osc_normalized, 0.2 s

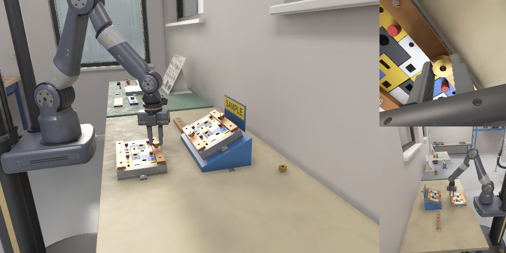R 408 -150 67, 1 -1 -100, 94 -33 1, 25. Base. Camera 295 -1138 457, 23 92 -32, 97 -25 -3

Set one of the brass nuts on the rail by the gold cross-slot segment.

[-0.001, 0.003, -0.001, 0.018, -0.006, -0.717, 1.00, 0.000, 0.000, 0.000]
